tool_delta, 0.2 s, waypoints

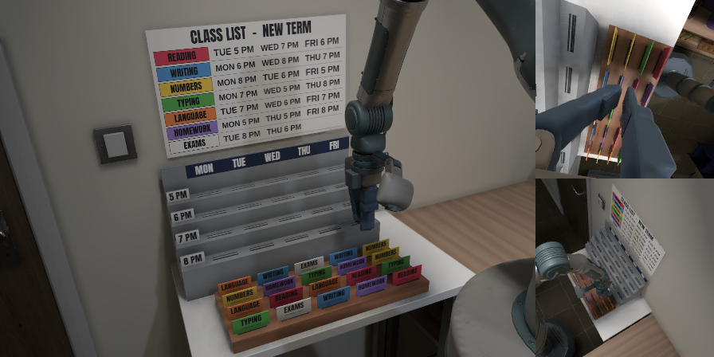R 192 464 805, 1 100 -1, 34 -1 -94, 7. Camera 591, -3 39 92, 100 7 0

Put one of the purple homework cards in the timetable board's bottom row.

R480498540500500499501
